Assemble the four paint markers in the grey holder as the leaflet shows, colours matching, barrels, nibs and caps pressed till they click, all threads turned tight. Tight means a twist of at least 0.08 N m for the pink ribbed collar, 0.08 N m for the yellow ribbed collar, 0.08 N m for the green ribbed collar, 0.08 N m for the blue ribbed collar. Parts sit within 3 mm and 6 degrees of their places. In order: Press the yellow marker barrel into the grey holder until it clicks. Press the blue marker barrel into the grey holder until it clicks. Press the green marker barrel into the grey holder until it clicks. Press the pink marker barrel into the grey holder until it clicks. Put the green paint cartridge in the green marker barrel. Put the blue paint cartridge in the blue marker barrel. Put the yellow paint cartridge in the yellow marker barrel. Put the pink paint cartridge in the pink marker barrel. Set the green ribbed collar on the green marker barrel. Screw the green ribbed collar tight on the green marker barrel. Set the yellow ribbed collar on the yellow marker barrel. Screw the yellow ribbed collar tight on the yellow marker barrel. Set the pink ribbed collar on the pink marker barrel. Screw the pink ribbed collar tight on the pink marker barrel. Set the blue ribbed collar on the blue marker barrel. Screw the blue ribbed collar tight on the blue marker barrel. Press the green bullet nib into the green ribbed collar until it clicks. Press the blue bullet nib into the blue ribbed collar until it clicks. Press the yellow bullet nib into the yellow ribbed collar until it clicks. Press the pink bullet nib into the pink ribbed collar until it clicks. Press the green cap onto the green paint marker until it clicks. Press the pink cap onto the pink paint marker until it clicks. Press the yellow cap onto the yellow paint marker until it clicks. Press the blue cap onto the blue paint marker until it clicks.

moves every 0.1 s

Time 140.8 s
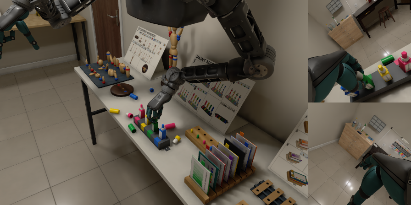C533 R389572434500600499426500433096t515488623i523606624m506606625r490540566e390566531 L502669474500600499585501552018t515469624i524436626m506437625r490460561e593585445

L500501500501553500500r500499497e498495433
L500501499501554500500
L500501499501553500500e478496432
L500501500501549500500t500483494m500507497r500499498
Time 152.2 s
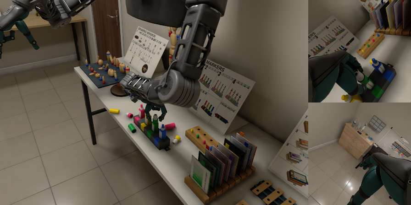C533 R389572434500600499426500433096t515488623i523606624m506606625r490540566e390566531 L502670475500600500404500471034t515477624i524429625m506428625r490459561e519590403

L501499499500446500500r500501505
L500500499500445501500
L500500499500444501500
L501500500501444501500
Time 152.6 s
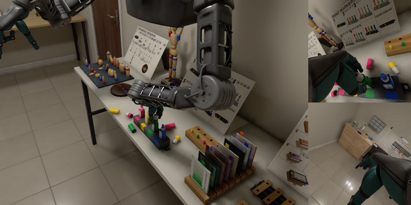C533 R389572434500600499426500433096t515488623i523606624m506606625r490540566e390566531 L502670474500600499448499414034t515478624i524429625m506428625r490460566e543588395

L501500501501445501500
L501500501500446501500
L500500501500448501500
L501500501500450501500
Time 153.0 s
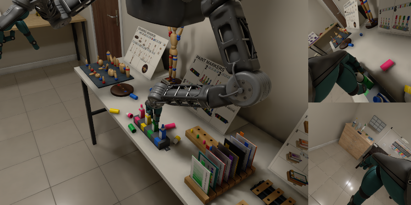C533 R389572434500600499426500433096t515488623i523606624m506606625r490540566e390566531 L502670474500600500536500407034t515478624i524429625m506428625r490460566e568585397

L501500501500454501500
L501500502500457501500e548495542
L500500501499459501500e540495543
L499499502499458501500e533495545
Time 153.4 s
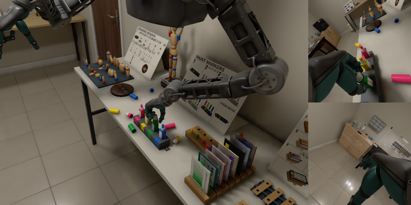C533 R390572434500600499426500433096t515488623i523606624m506606625r490540566e390566531 L503670474501600500585500448034t515478624i524429625m506428625r490460566e588582413

L499499501499457502500e529495551
L499499502499457502500e528493568
L499500502499455501500
L500500502499453500500e514484599
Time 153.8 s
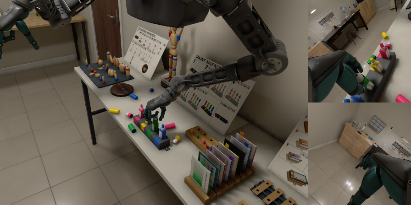C533 R390572434500600499426500432096t515488623i523606624m506606625r490540566e390566531 L502669474499600501599501512034t515478624i524429625m506428625r490460566e600579441

L501501501499449499500e499481599
L501500500499446499500e484486582
L500500502499444500500e476501549
L498499501498445500500e471518520
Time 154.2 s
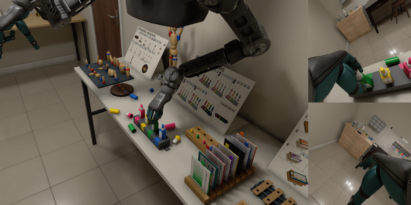C533 R389572435500600500426500433096t515488623i523606624m506606625r490540566e389566531 L503670474499600501559499580034t515478624i524429625m506428625r490460566e596574473

L497499499498451500500e470524505
L498499500499459500500e471523500
L499499501499469499500e476519498
L499499501499478499500e482515497
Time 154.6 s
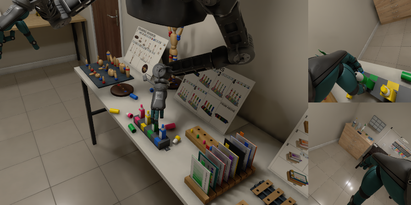C533 R389572434500600500426500433096t515488623i523606624m506606625r490540566e390566531 L502670474499600500508501600034t515478624i524429625m506428625r490460566e585584473

L498499501500488499500
hold
hold
hold
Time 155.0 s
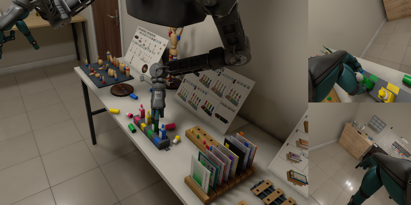C533 R389572434500600499426500433096t515488623i523606624m506606625r490540566e389566531 L502670474500600500501500600034t515478624i524429625m506428625r490460566e582586474

L500501501500507500500t500496500i500504500m500505500
L500502501500513500500
L501502500500510500500i500504500m500505500
Lt500497500i500504500m500505500
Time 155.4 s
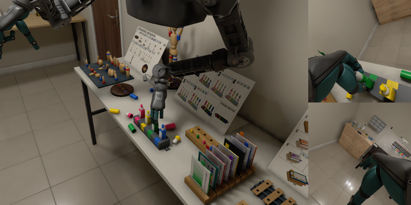C533 R390572434500600499426500433096t515488623i523606624m506606625r490540566e389566531 L502670474500600500514500599025t515474624i524433625m506434625r490460566e584586470

L499500501t500497500i500504500m500505500
L500500501500501500500t500497500i500504500m500505500
L500500500500508500500t500496500i500504500m500500499
L500500500500517500500t500496499i499501499m500503498
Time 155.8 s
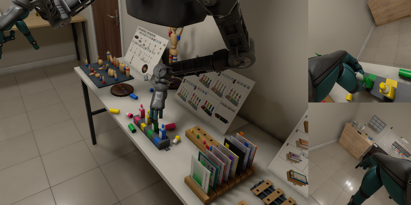C533 R389572435500600499426500433096t515488623i523606624m506606625r490540566e389566531 L502670474500600500522500598020t515472624i524437626m506436625r490460566e585586469

L500500500500527500500t501489497i499504498m500506497r500500498e514501468
L501501500500535500500t501482494i499507497m499510496r500500497
L500500499501543500500i499509498
L500500500501548500500t500483495r500500497
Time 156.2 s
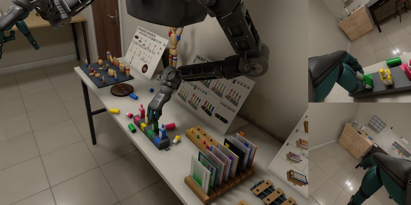C533 R390572434500600499426500433096t515488623i523606624m506606625r490540566e390566531 L502671475500600500572500570017t516470624i524437625m505438625r490460563e592586452

L500500500500550501500r500500497e508496437
L501500500500551500500
L501500499501551500500r500500497
L500501499501551500500e482495435
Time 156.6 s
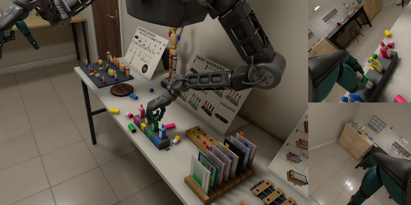C533 R390572434500600500426500433096t515488623i523606624m506606625r490540566e389566531 L503671475499600500600501501017t516470624i524437625m505438625r490459559e592584425

L500501499501548500500
L500500499501544500500r500499498
L500501500501542499500e463497453
L500501500501542499500e462498461
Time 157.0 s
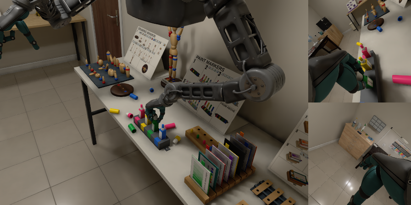C533 R389572434500600500426500433096t515488623i523606624m506606625r490540566e390566531 L503671475499600500579500438017t516470624i524437625m505438625r490459557e579582402

L500500500501541499500t499483494m501509497r500499499e459498467
L500500499501542499500e455498471
L499500500501543499500
L500500500500545499500
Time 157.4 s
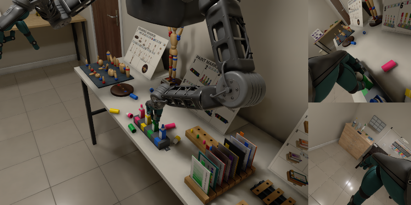C533 R390572434500600500426500433096t515488623i523606624m506606625r490540566e389566531 L503671474499600500527501404017t515470624i524437625m507437625r490458556e559581389

L500501500500549499500e425493482
L500501499500547499500
L500500499500541499500
L500500500500532498500
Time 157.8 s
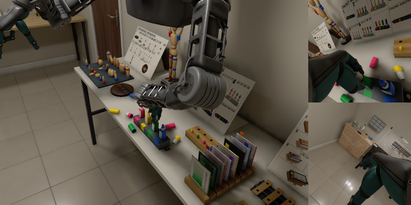C533 R389572434500600500426500433096t515488623i523606624m506606625r490540566e389566531 L503671474499600500463500407017t514470624i524437625m507437625r490458556e531579385

L499500500500524498500
L500500500500520499500
L500500500500519500500
L499500500500518500500
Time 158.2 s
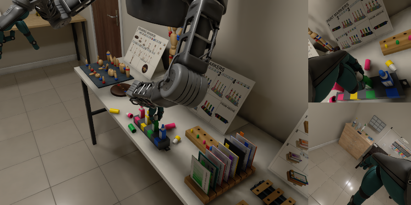C533 R389572434500600500426500433096t515488623i523606624m506606625r490540566e389566531 L503671474500600501439501421017t514470624i524437625m507437625r490458556e520579388

L499500500499518500500
L499500500499518500500
L499500500500518500500
L500500500500518500500
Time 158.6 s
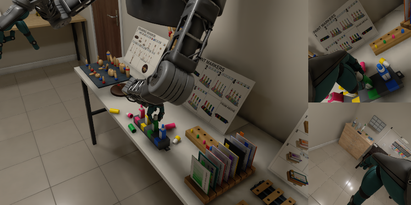C533 R389572434500600500426500433096t515488623i523606624m506606625r490540566e390566531 L503671474500600501418500443017t514470624i524437625m507437625r490458556e512579392

L500500500500518500500t502483495i498508497r500499499
L500500500500518500500e491505512
L500500500499519500500e497509513
L500501500499519500500e499510513
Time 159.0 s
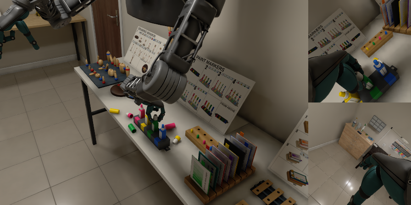C533 R389572435500600500426500433096t515488623i523606624m506606625r490540566e390566531 L503671474500600500405500468018t517470624i523437625m507438625r490457555e508581397

L500500500500518500500e499509513
L500500499500518500500t498483494m499508497e500509513
L500501499499518500500e500509513
L500500499499515500500
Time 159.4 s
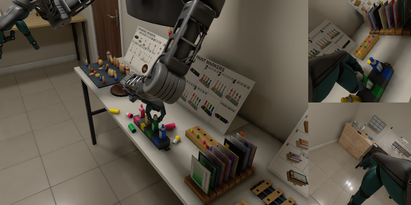C533 R389572435500600500426500433096t515488623i523606624m506606625r490540566e389566531 L503671474500600500400500494017t518470624i523437625m506439625r490457555e508585403

L500500499500510500500t496483494e500504507
L500500499500507500500
L501500499500506500500e501503505
L500500499499506500500t495483494
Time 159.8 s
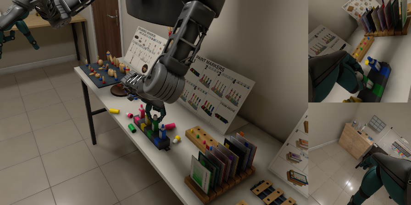C533 R389572435500600500426500433096t515488623i523606624m506606625r490540566e390566531 L503671474500600501400500505017t518470624i523437625m505439625r490457555e508586405

L500500499499506500500e500503504
L500500499500507500500t494483494
L500500500500507500500e501503504
L500500500500506500500
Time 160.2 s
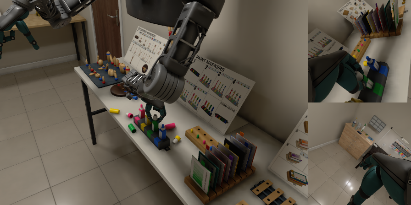C533 R389572435500600500426500433096t515488623i523606624m506606625r490540566e389566531 L503671475500600500401500514017t518470624i523437625m505439625r490457555e508587407

L500500499500499500500t493483494i500509497
L500500499
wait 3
L500500499500501500500t494487496i499506498m501505498
Lt498496499i500502499m500502499
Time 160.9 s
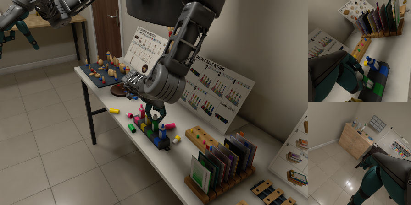C533 R389572435500600500426500433096t515488623i523606624m506606625r490540566e389566531 L503671474500600501401500512017t517470624i524437625m506438625r490457555e509587407

Lt500501500i500499500m500499500
L500499499t500503500i500497500m500497500e503502501
L500494499t499505500i500495500m500495500e506502499
L500488500t498515500i500485500m500482499r500502504e506501497
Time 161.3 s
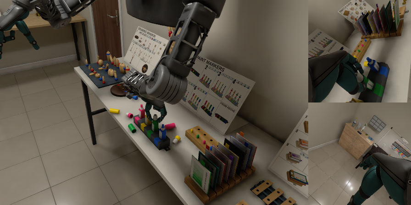C533 R390572434500600499426500433096t515488623i523606624m506606625r490540566e389566531 L503669474500600500401500513026t517475624i524433625m505434625r490457555e510588406

L500481500i500487501m501484500r500503506
L501475501t499509500m501490500r500502508
L502469500500501500500t499502500
L504466498501504500500i499499500r500500504
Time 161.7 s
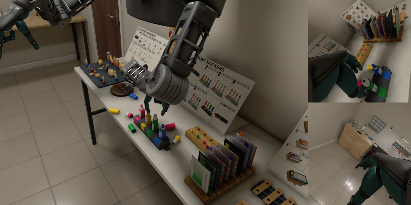C533 R389572434500600499426500433096t515488623i523606624m506606625r490540566e390566531 L503658474500600501401500514050t515486624i524421626m506420625r490459564e510586403

L509469497502507499500
L514476495503509499500r500500502e496490488
L520489493504511499500e498491488
L524501491504513499500
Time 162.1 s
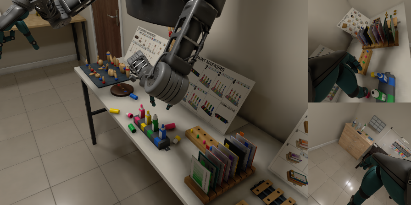C533 R389572434500600499426500433096t515488623i523606624m506606625r490540566e390566531 L510650472502600506404500529050t515486624i523420626m506421625r490459566e509582398

L528515490504515498500
L530527489504516498500e514504497
L529538489504515498500e516508501
L527545491504514498500
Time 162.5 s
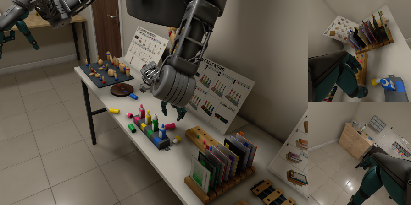C533 R390572434500600499426500433096t515488623i523606624m506606625r490540566e389566531 L522660468506599511412500548050t515486624i523420626m506421625r490459566e514584396

L520546493504511498500
L513542495503509498500
L508536497502506499500
L503530498501503500500
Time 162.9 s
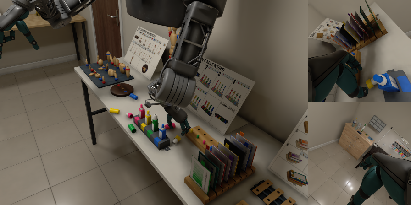C533 R389572434500600500426500433096t515488623i523606624m506606625r490540566e389566531 L529681465510598514420500560050t515486624i523420626m506421625r490459566e516588401

L501521499500502500500e505507509
L500514500e507506506
L501507500e505504503
hold
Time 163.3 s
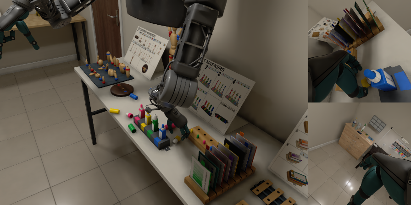C533 R390572434500600500426500433096t515488623i523606624m506606625r490540566e389566531 L529686465510598514421500561050t515486624i523420626m506421625r490459566e518590404

hold
hold
L499504500t500495500i500505500m500505500
L499509500
L499512501t500495500i500505500m500505500e508505506
